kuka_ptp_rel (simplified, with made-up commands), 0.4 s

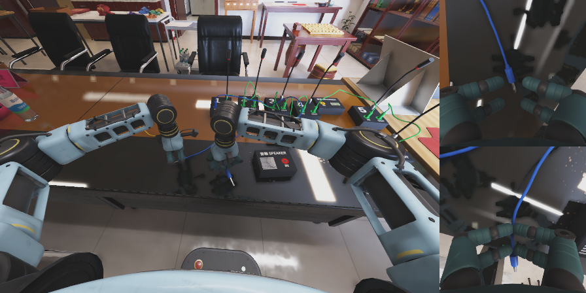R joints 80 16 -85 97 81 -93 148, 421 11 53, 1 0 -100, 38 -93 0, 0, tips 19 -6 109, 19 6 109, -19 8 109, -19 -8 109. L joints 74 50 -78 107 80 -93 72, 460 192 40, 0 0 -100, -96 -28 0, 24, tips 19 20 109, 19 -19 109, -19 -20 109, -19 20 109. Torso joints 575. Base. Head 4 50. Camera 131 6 511, 64 4 -77, 7 -100 0

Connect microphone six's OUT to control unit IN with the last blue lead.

R: PTP_REL {A1 -0.01, A2 0.02, A3 0.00, A4 -0.03, A5 0.01, A6 0.02, A7 -0.05}
R: GRIP(0.3)
L: PTP_REL {A1 -0.53, A2 -6.11, A3 -0.48, A4 -5.37, A5 -2.01, A6 0.55, A7 9.07}
L: GRIP(17.0)
L: SET_thumb({thumb_x 0.0, thumb_y -4.7, thumb_z -0.1})
L: SET_index({index_x 0.0, index_y 3.5, index_z -0.1})
L: SET_middle({middle_x 0.0, middle_y 3.7, middle_z -0.1})
L: SET_ring({ring_x 0.0, ring_y -3.7, ring_z -0.1})
